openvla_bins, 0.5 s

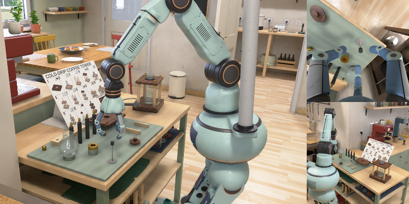R -158 117 1206, -4 94 34, -37 30 -88, 65, tips 0 -40 147, 35 20 146, -35 21 147. Base. Camera 657, 4 -94 -33

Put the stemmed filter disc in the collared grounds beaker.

126 139 126 128 126 127 117 128 128 128 128 128 128 128 128 128 128 128 128
